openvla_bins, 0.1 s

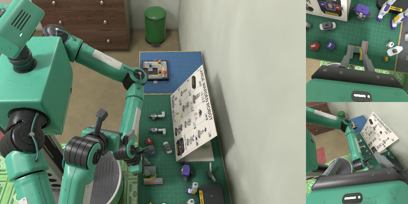R -127 94 832, 25 -16 96, 96 15 -22, 110. L -26 305 1148, 43 53 73, 3 80 -60, 40. Base. Camera 1186, 0 -60 -80

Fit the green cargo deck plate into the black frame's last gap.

128 128 128 128 128 128 255 128 130 129 128 128 128 92 128 128 128
